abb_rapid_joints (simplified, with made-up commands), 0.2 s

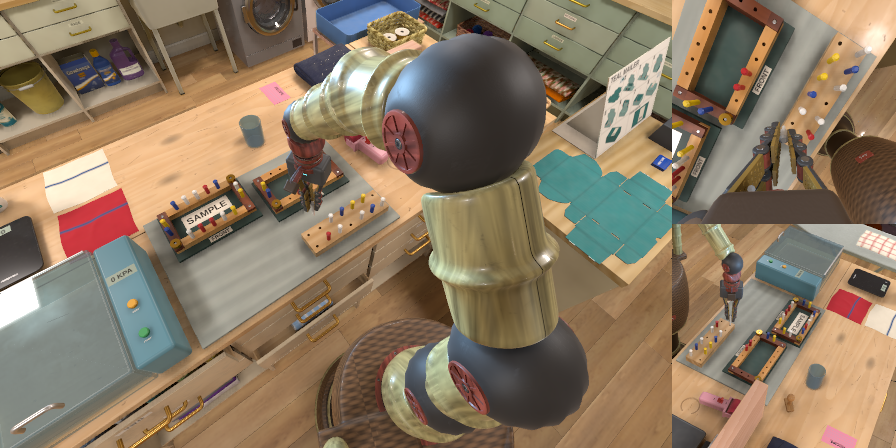R joints -15 3 32 99 0 46 50, 517 130 145, 1 0 -100, -57 -82 -1, 11. Torso joints 246. Camera 39 177 842, 50 -11 -86, -22 -97 0
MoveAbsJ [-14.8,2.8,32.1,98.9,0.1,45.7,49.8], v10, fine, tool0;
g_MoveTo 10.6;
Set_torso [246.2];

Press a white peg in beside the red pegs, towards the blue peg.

MoveAbsJ [-16.1,9.0,30.1,91.9,0.0,48.6,60.7], v300, fine, tool0;
g_MoveTo 0.4;
